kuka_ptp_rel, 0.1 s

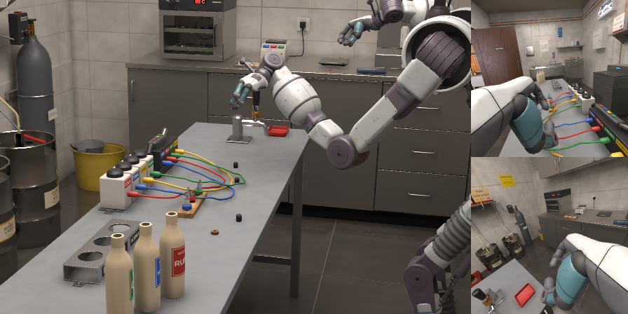R joints 114 97 -78 135 58 -63 108, 601 -424 1186, 48 43 -76, 67 -74 0, 14, tips 24 34 133, 26 82 135, 9 54 92. L joints 60 -9 -12 94 -76 -115 88, 765 246 1023, 34 48 -81, 38 -86 -35, 14, tips 24 -34 133, 26 -83 135, 9 -54 92. Torso joints 462. Base. Camera -393 2462 1586, 44 -85 -28, -89 -46 1

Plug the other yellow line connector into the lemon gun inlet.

END
